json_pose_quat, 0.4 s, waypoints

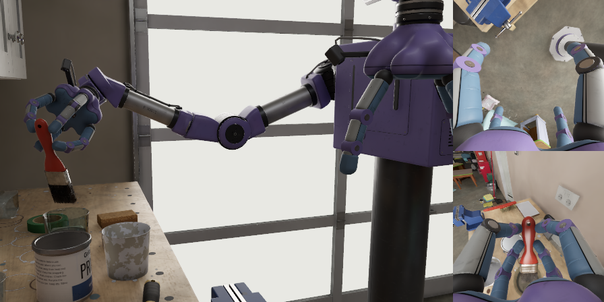R 891 -162 310, 53 75 -40, 43 -64 -64, 38, tips 0 -30 178, 32 0 178, 1 27 178, -26 0 177. L 444 406 319, 0 0 -100, 0 -100 0, 195, tips 0 110 179, 110 0 179, 0 -110 179, -110 0 179. Camera 936 834 420, -42 -89 -15, -90 43 0
{"right": {"position": [0.891, -0.162, 0.310], "rotation": [0.419, -0.832, -0.078, -0.357], "gripper": 0.038, "thumb": [0.000, -0.030, 0.178], "index": [0.032, 0.000, 0.178], "middle": [0.001, 0.027, 0.178], "ring": [-0.026, 0.000, 0.177]}, "left": {"position": [0.444, 0.406, 0.319], "rotation": [0.000, -1.000, 0.000, 0.000], "gripper": 0.195, "thumb": [0.000, 0.110, 0.179], "index": [0.110, 0.000, 0.179], "middle": [0.000, -0.110, 0.179], "ring": [-0.110, 0.000, 0.179]}}

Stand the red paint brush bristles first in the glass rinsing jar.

{"right": {"position": [0.888, -0.165, 0.283], "rotation": [0.421, -0.832, -0.076, -0.354], "gripper": 0.023, "thumb": [0.001, -0.018, 0.172], "index": [0.012, -0.008, 0.168], "middle": [-0.005, 0.009, 0.169], "ring": [-0.010, 0.006, 0.169]}}
